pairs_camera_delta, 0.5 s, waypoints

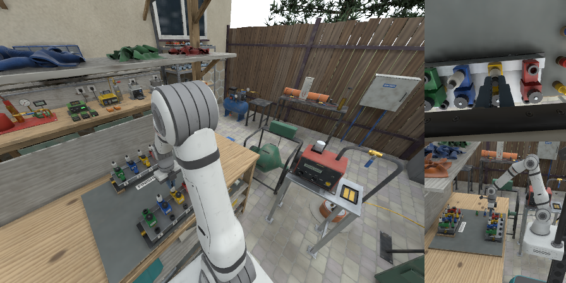R -203 216 709, 0 81 59, 69 -42 59, 10. Base. Camera 728, 0 -81 -58

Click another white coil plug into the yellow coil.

position x=+0 y=+3 z=+2 rotation rx=-0.1 ry=+0.5 rz=+0.3 grip=-9 | base forward=+0 left=+0 turn_left=+0.0
